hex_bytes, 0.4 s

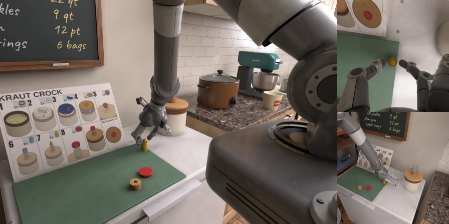R -77 402 784, -26 92 30, 69 -4 72, 33, tips 0 -30 176, 30 124 158, 0 27 178, -30 121 160. Camera 472, 2 34 94, 100 -5 0

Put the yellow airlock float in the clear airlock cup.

800800800800800800DC78008567FF8008008008007A37FF800800800
